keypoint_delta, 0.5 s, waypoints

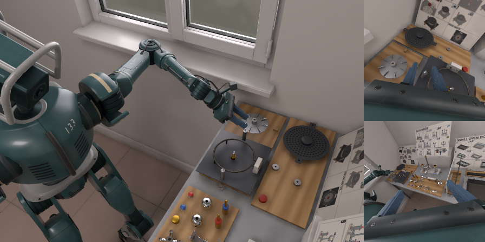R -433 535 223, 88 47 8, 4 10 -99, 110. L 180 843 763, 76 63 -17, -22 0 -98, 36. Base. Camera 994, -4 74 68, 100 6 0

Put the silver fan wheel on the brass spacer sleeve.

R500500500 L543535594498499490502499512 B500500500
